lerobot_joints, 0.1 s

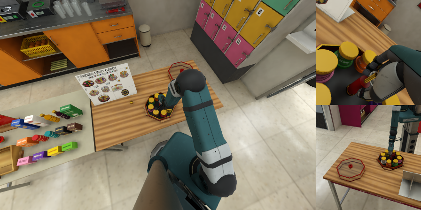R joints -60 57 114 -28 7, 304 452 82, -6 4 -100, 59 81 0, 17, tips 10 24 125, 20 67 126, 7 45 70. Torso joints 819. Base. Head 40 66. Camera -14 212 927, 31 26 -91, 64 -77 0
{"j1.pos": -59.5, "j2.pos": 57.4, "j3.pos": 113.8, "j4.pos": -28.4, "j5.pos": 6.9, "grip.pos": 17, "thumb_x.pos": 10.5, "thumb_y.pos": 24.5, "thumb_z.pos": 124.8, "index_x.pos": 20.4, "index_y.pos": 67.4, "index_z.pos": 125.8, "middle_x.pos": 6.5, "middle_y.pos": 45.0, "middle_z.pos": 70.1, "t1.pos": 818.5, "forward.pos": 0.0, "left.pos": 0.0, "turn_left.pos": 0.0, "pan.pos": 40.1, "tilt.pos": 65.9}

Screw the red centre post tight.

{"j1.pos": -59.5, "j2.pos": 57.4, "j3.pos": 113.8, "j4.pos": -28.4, "j5.pos": 6.9, "grip.pos": 6, "thumb_x.pos": -1.6, "thumb_y.pos": 32.5, "thumb_z.pos": 123.8, "index_x.pos": 31.4, "index_y.pos": 59.4, "index_z.pos": 124.8, "middle_x.pos": 6.5, "middle_y.pos": 45.0, "middle_z.pos": 69.3, "t1.pos": 818.5, "forward.pos": 0.0, "left.pos": 0.0, "turn_left.pos": 0.0, "pan.pos": 40.0, "tilt.pos": 65.9}
